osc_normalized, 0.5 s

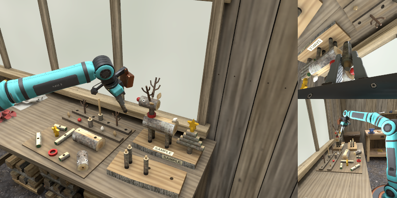R 648 -394 302, 40 -4 -92, 33 94 10, 20. Base. Camera -161 -1076 930, 73 47 -50, 55 -84 1

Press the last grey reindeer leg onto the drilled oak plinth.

[-0.264, -0.616, -0.324, -0.119, 0.186, 0.367, 1.00, 0.000, 0.000, 0.000]
